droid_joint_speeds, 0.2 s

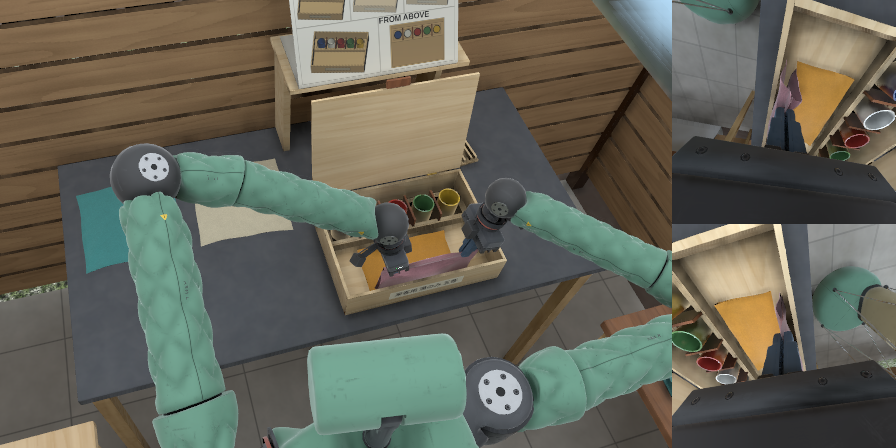R joints 95 95 -94 136 -81 83 -47, 468 -450 150, 1 21 -98, -100 5 0, 2. L joints 114 3 -109 116 -78 53 15, 478 -262 150, -1 -21 -98, 100 -5 0, 2. Torso joints 582. Base. Camera -148 207 1450, 50 -24 -83, -34 -94 7

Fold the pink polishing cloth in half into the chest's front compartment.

[0.00, 0.00, 0.00, 0.00, 0.00, 0.00, 0.00, 0.98, 0.00, 0.00, 0.00, 0.00, 0.00, 0.00, 0.00, 0.99, 0.000, 0.000, 0.000, 0.00]
